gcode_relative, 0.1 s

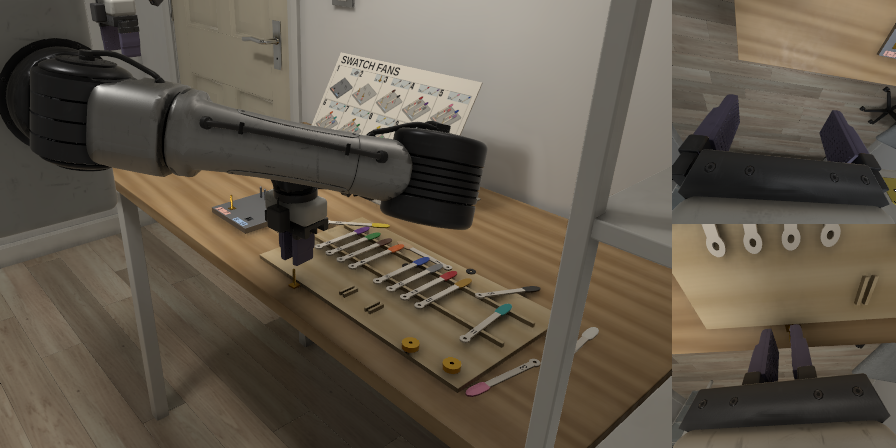R 354 -167 57, 0 0 -100, 13 -99 0, 17. L 331 442 304, 0 0 -100, 0 -100 0, 94. Base. Camera -146 -890 538, 56 70 -44, 78 -63 0

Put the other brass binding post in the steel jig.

T1 G91 G1 X-0.6 Y-2.0 Z-1.6
